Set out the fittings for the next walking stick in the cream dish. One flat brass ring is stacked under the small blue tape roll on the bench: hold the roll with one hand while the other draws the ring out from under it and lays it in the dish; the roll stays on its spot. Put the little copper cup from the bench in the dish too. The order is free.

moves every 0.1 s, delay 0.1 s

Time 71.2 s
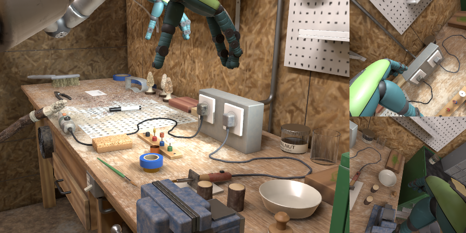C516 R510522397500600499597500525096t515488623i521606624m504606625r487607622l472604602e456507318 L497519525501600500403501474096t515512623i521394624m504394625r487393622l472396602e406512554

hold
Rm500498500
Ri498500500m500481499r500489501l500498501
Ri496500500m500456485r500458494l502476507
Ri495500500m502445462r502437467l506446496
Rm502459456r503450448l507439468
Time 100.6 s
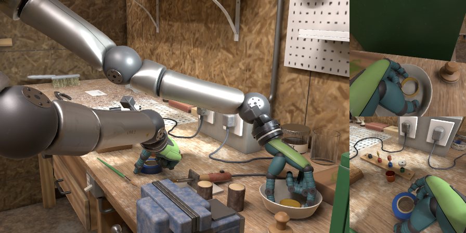C516 R488601472464585540574500567052t515501624i515592626m506544573r490541565l479539558e451538364 L563598423484592464408500540036t515487625i515416625m506457573r490459565l479461559e469535474

Rl500500501 L493464508t500496500i500506500r500500501
R501498500l500500501 L488456512501501499500t500496500
R503491496 L479461521502506497500t500497500i500505500
R505481491t500497500i500504500 L471474528504511495500i500502500e482507545
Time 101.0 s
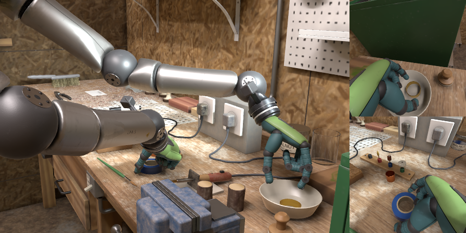C516 R488600472464585540574500567052t515501624i515592626m506544574r490540566l478539559e452537363 L559582427486593465409501541029t515483625i515422625m506457574r490460566l479461559e464539488

R506471483t500494500i500506500 L466487533505514493500t500494499i500506500m500500498r500500498l500500499e478506547
R504465474500501499500 L463495536505516493500t500499500i500501500m500500501r499500500l500500501
R497468465499503499500 L462500536505517493500t500495499i500505499m500500499r500500499l500500499
R490473460499503500500 L463500537506517492500t500502500i500499500m500500501r500500501l500500501
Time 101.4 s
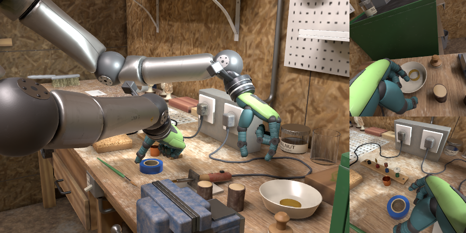C516 R490587463466585540576499565061t515495624i515598626m506544574r490540566l478539560e455532348 L544577442489596476420506559024t515480624i515426625m506457574r490460565l479461559e453541508

R486477459500503501500 L463500537506516492500
R485478458500504500500 L462501537505516493500
R484479456499504500500e488490453 L462501537505516493500
R484479456499503500500 L462500537506516492500
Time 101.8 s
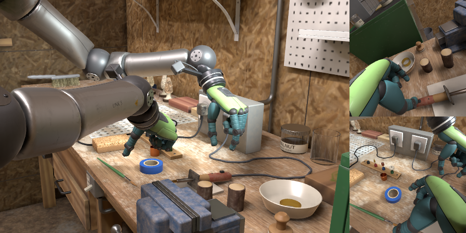C516 R485577445469586542580499561061t515495624i515598626m506544574r490540566l478539560e450529328 L527577458496599486437508577025t515481624i515426625m506457574r490460566l478461560e439539525

R485480458499503500500 L463500537506516492500
R485480458499503501500 L463501537506516493500
R484479457499503501500 L462501537506516493500
R485480459499503500500 L463500537505516492500
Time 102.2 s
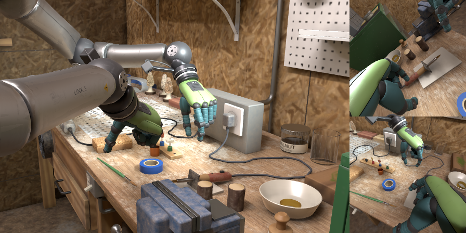C516 R479569429472586542582500557061t515495624i515598626m506544574r490540566l478539560e444526314 L513577473505600495455507589025t515481624i515426625m506457574r490460566l478461560e428533537

R488484468500503500500 L463501537505516493500
R492489478e487487480 L463503537506515493500
R496495489 L464508535505513494500
L467514532503510496500e482448520
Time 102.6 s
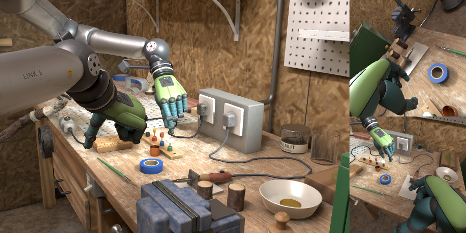C516 R474561414474586543585500553061t515495624i515598626m506544574r490540566l478539560e436519300 L495578491518598502481502598025t515481624i515426625m506457574r490460566l478461560e410513553

L476518524502505498500e489464512
L485518516
R500500500 L492512508500500500500
hold
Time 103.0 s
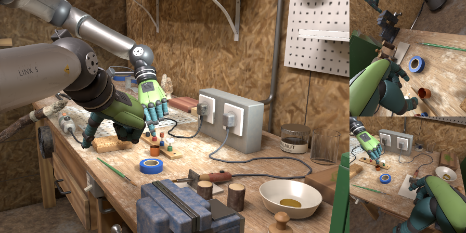C516 R474561414473586543585500553061t515495624i515598626m506544574r490540566l478539560e436519300 L486585500521598503488500599025t515481624i515426625m506457574r490460566l478461560e406504556

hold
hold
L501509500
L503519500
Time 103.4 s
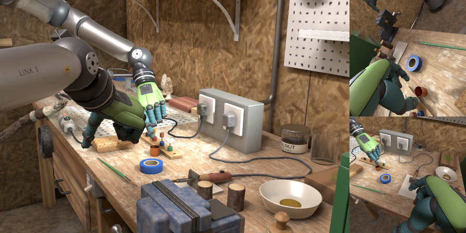C516 R474561413473586543585500553061t515495624i515598626m506544574r490540566l478539560e436519300 L486587500521598503488500599025t515481624i515426625m506457574r490460566l478461560e406506556

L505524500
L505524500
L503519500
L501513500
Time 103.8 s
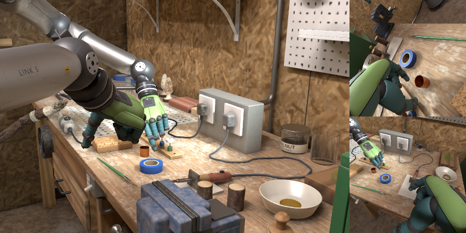C516 R474561413473586543585500553061t515495624i515598626m506544574r490540566l478539560e436519300 L488597500521598503488500599025t515481624i515426625m506457574r490460566l478461560e406517552

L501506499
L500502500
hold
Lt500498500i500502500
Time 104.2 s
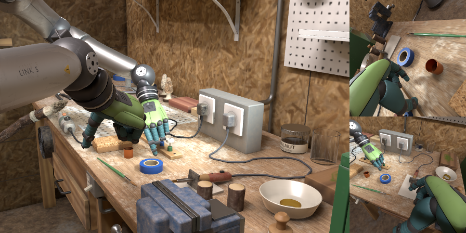C516 R474561414473586543585500553061t515495624i515598626m506544574r490540566l478539560e436519300 L488598500521598503488500599025t515481624i515426625m506457574r490460566l478461560e406518551

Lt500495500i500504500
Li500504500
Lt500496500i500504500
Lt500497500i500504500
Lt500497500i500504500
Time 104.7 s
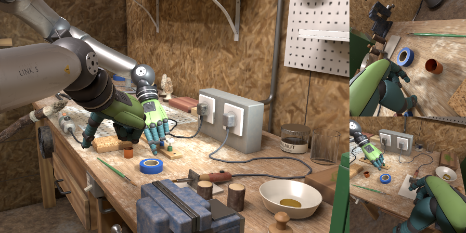C516 R474561413473586543585500553061t515495624i515598626m506544574r490540566l478539560e436519300 L488598500521598503488500599018t515476624i515430625m506457574r490460566l478461560e406518551

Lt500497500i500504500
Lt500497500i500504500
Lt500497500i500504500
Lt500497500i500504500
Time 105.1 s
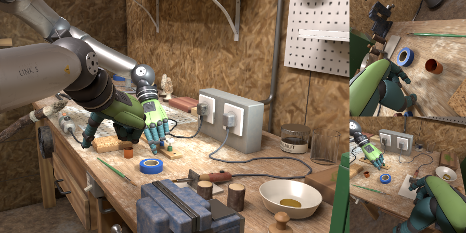C516 R474561413473586543585500553061t515495624i515598626m506544574r490540566l478539560e436519300 L488598500521598503488500599013t515473624i516434625m506457574r490460566l478461560e406518551

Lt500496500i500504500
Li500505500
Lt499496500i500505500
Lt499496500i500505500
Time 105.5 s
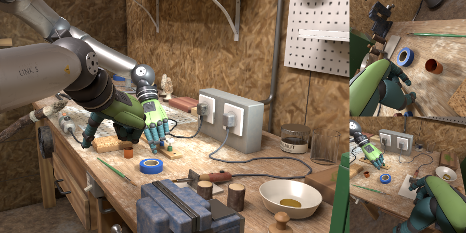C516 R474561413473586543585500553061t515495624i515598626m506544574r490540566l478539560e436519300 L488598500521598503488500599006t516469624i516440625m506457574r490460566l478461560e406518551

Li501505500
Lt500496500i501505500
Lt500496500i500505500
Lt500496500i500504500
